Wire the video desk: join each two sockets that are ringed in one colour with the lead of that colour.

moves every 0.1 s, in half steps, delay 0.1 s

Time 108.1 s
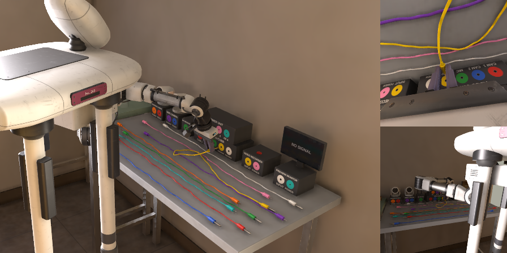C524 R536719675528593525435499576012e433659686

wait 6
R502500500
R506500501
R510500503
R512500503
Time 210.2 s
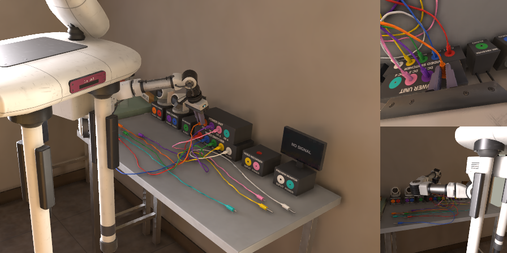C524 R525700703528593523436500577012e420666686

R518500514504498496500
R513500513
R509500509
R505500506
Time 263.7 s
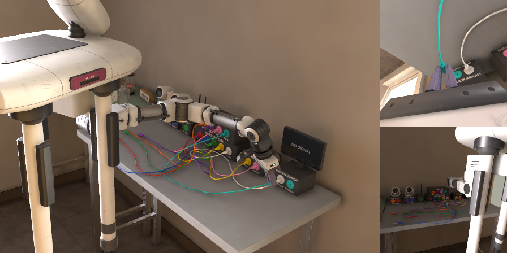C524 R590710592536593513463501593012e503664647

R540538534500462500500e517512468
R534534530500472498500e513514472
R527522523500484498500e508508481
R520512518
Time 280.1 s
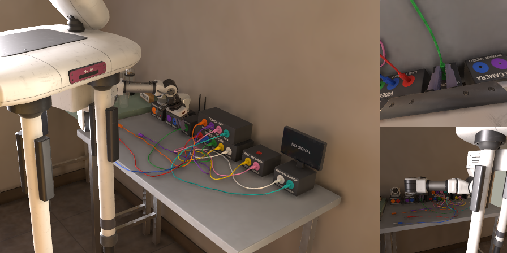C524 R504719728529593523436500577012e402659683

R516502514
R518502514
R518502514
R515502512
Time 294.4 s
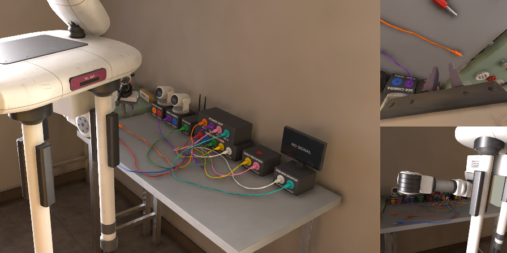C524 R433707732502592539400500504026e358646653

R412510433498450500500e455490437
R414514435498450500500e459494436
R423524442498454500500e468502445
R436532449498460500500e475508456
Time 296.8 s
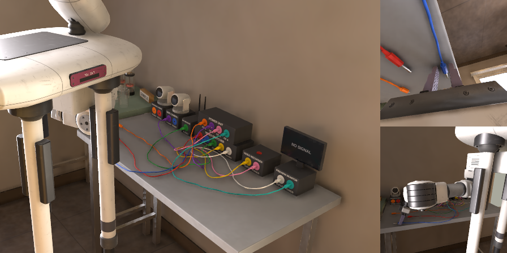C524 R403726710480593532416500446026e346652635

R498500500
hold
hold
hold
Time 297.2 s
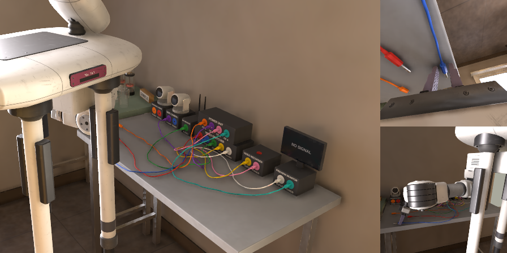C524 R403726710480593532416500446020e346652635

hold
hold
hold
R502482500500508500500
R506462503500518500500
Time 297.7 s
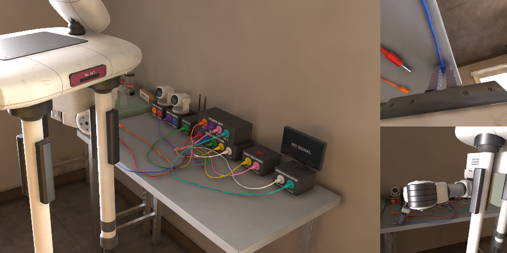C524 R403726710480593532415500447012e346652635

R521446508500530500500
R542444515500540500500
R571456524500548500500e520474534
R596472532500550500500e532482557
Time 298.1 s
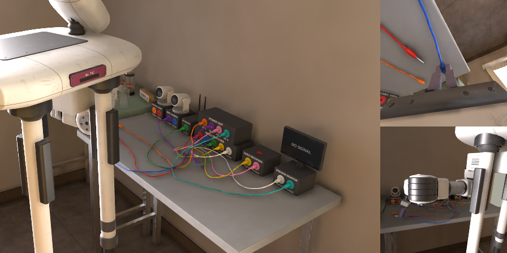C524 R412714713490593536403500474012e347646637

R609484536500550500500e542494570
R611490538500550500500e546504571
R613488538500550500500e550504571
R613490536500550498500e554508568
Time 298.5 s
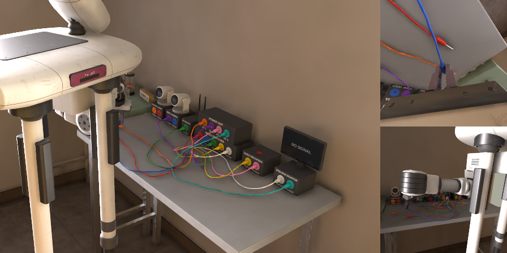C524 R433711720502593537400499507012e354645648

R613490536500550498500e558508566
R611492536500550500500e563508563
R611496536500550500500e567512561
R609500538502550498500e569518557
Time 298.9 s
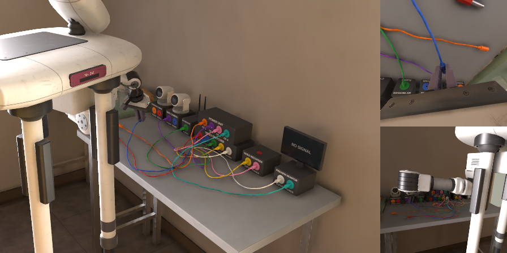C524 R458709728516593533410500543012e367646663

R595518538502548498500e564528549
R576540536500544500500e559538540
R558546534500534500500e550538531
R544540531500524500500e541532522
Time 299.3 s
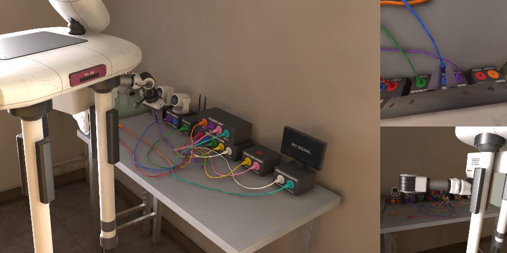C524 R477715736526593526430500571012e382652674

R531520525502514498500
R520512516
R511506509
R505500506500500500500
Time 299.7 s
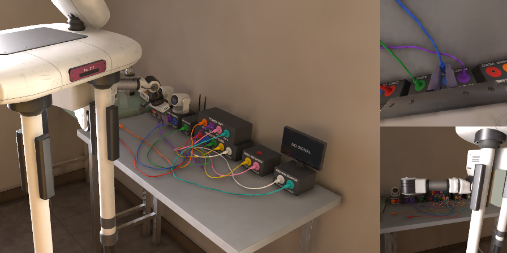C524 R484719741529593524436500577012e389657678

hold
R500498500
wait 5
R502500502
R505500506
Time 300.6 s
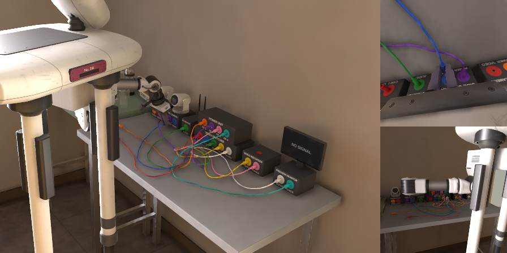C524 R484719741529593524436500577012e390657679

R507498507
R509498507
R509500507
R509500507
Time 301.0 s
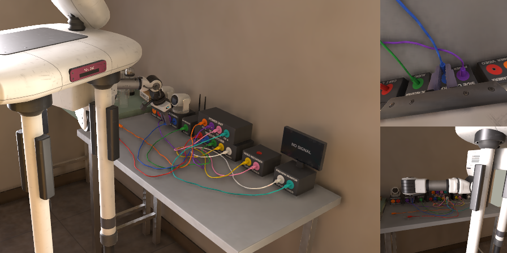C524 R485719742529593524436500577012e392657679

R509500507
R509500507
R509500507
R509500507
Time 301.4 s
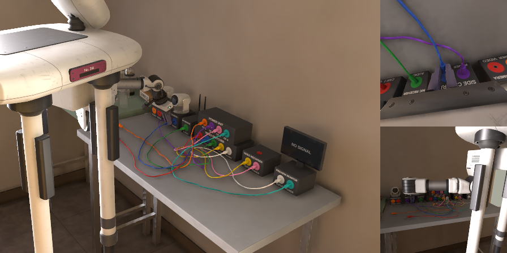C524 R487719744529593524436500577012e394658680

R509500509
R511500511
R511500509
R511500509
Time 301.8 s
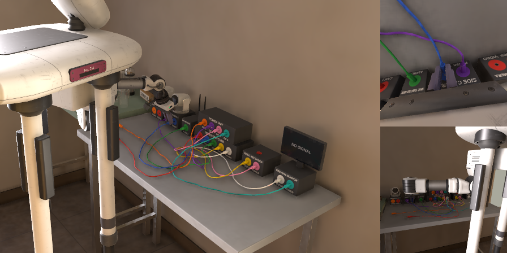C524 R489719745529593523437500577012e396658681

R513502513
R516502514
R515502512
R513502513
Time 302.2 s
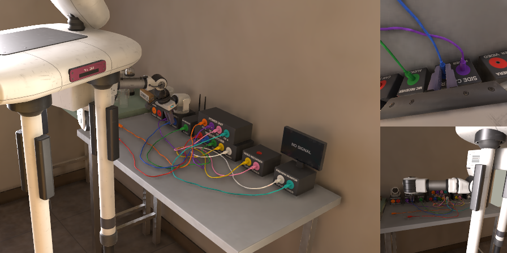C524 R490719746529593523437500577012e398658682

R513502513
R516500514
R513500513
R509500509
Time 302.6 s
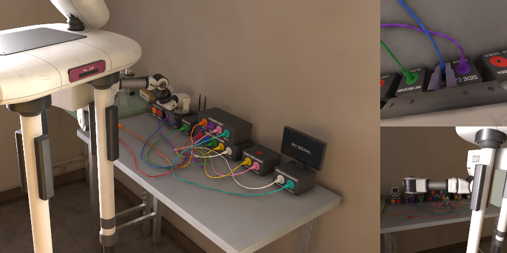C524 R491719747527594522436501577012e401658683

R507500505e494494499
R502500502
R500500500
hold
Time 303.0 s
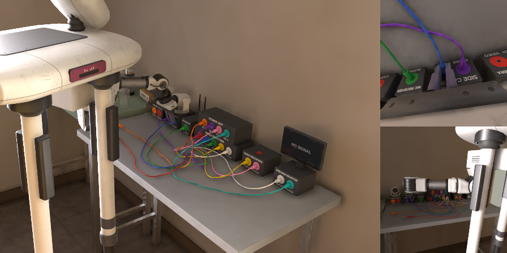C524 R491719747528593523436500577012e400657682

hold
R502500500502500500514
hold
hold
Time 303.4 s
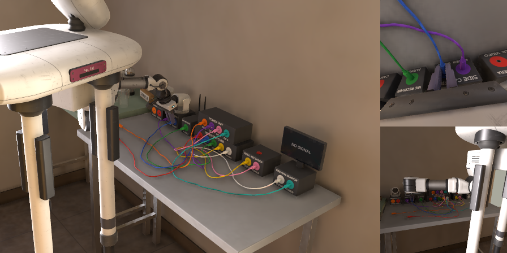C524 R491719747528593524436500577012e399657682

R500500500500500498500
hold
hold
hold
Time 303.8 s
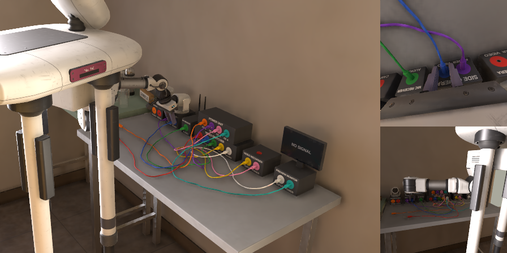C524 R491719747529593524436500577026e399657682

hold
R494482497
R483464492500496500500
R460450488500484500500
R440448485500472500500
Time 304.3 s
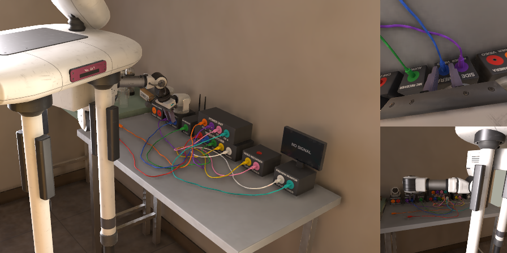C524 R490715746529593524435500576026e397656682

R422460483500458500500e439462473
R413476479500450500500e438464469
R412488468500446500500e438470465
R415498457498444500500e441480462
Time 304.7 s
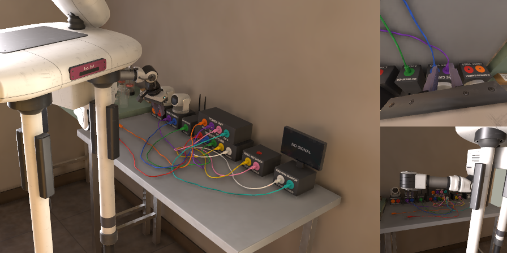C524 R474706743521593532416500555026e384648676

R418500449498444500500e445482462
R421504442500444502500e449486461
R423504440500444502500e453484461
R423510438498444500500e455490461
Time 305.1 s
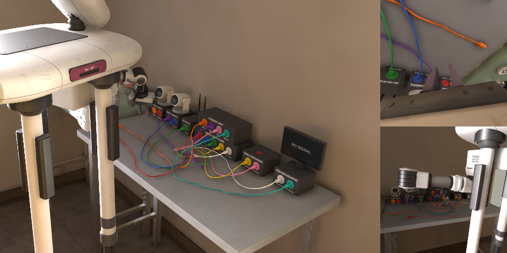C524 R456706732506592538401500516026e372644667

R423512440498446500500e460492462
R427518442498446500500e464498466
R436526449500448500500
R447532458500454502500
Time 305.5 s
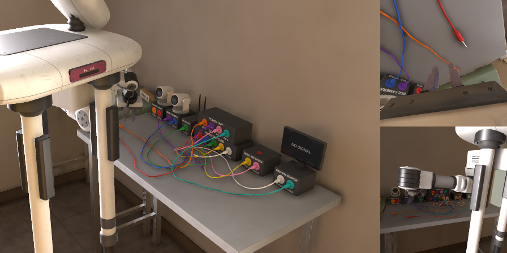C524 R439709719491593536403501475026e363643659

R460536468498462502500
R469532475498470500500
R480526482500480500500
R489518489500488500500
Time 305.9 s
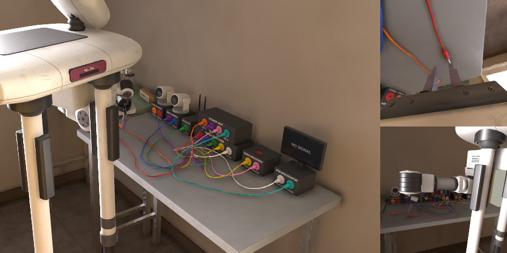C524 R430716711481593532415500448026e359647655

R496508496500494500500
hold
hold
R500500500
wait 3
R500508500500496500500e505498506
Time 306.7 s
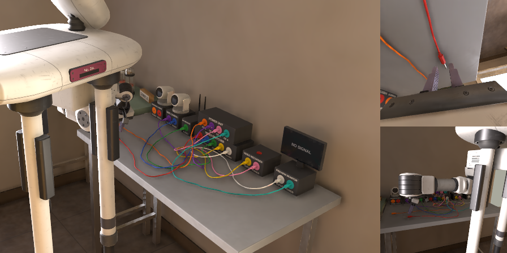C524 R428718710479593531418500443026e359648655

R502516500500492500500
R504528498500490500500
R504536498500490500500
R502528500
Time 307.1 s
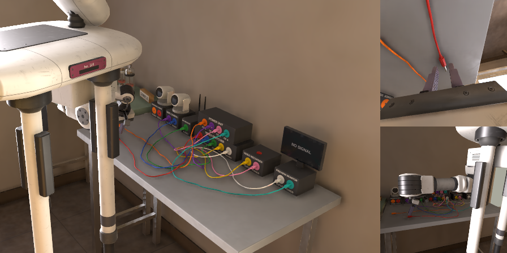C524 R429723710477593530421500438026e360651657

R500518500
hold
hold
R500500500500500500474
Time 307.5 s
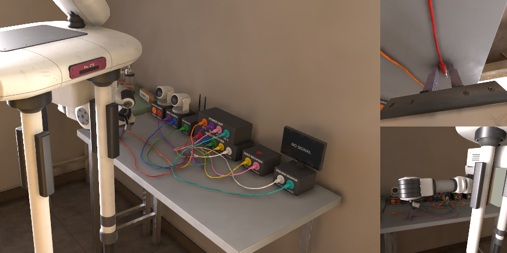C524 R429726710477593529422500437026e361653657

hold
hold
hold
hold
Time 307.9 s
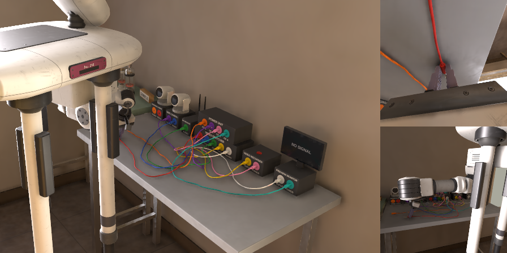C524 R429726710477593529422500437012e361653657

hold
R502486502500508500500
R502468504500520500500
R505454509500532500500
R510448521500540500500
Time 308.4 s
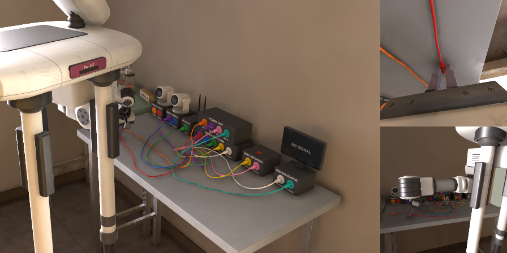C524 R429723710479593531418500443012e360651656

R521454542500546500500e500466496
R529464561500552500500e509474507
R537476576500554500500e516488518
R540484586500554500500e523498528
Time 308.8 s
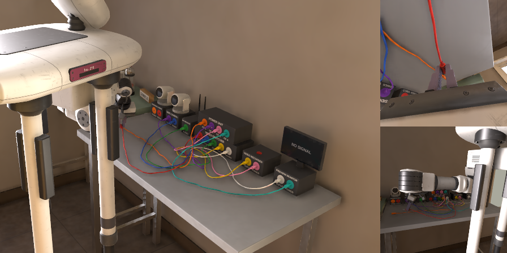C524 R433713718490593536404500473012e359644655

R540490588500554500500
R542490590500556498500
R542490590502556498500e538510536
R542492588502554500500
